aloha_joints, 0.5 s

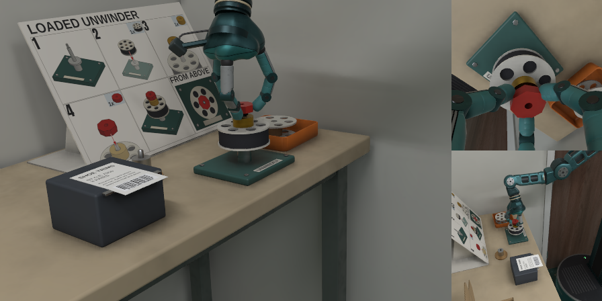R joints 5 46 42 27 -99 69, 598 -24 113, 5 -18 -98, 30 -94 19, 32, tips 0 -24 151, 21 12 151, -21 12 151. Torso joints 825. Base. Camera -7 746 346, 61 -73 -30, -78 -63 -5
[0.091, 0.803, 0.730, 0.469, -1.734, 1.205, 0.21, 0.000, -0.024, 0.151, 0.021, 0.012, 0.151, -0.021, 0.012, 0.151, 0.825, 0.000, 0.000, 0.000]

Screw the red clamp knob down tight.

[0.087, 0.670, 0.997, 0.396, -1.346, 2.231, 0.11, 0.000, 0.000, 0.139, -0.009, -0.005, 0.132, 0.008, -0.005, 0.132, 0.825, 0.000, 0.000, 0.000]
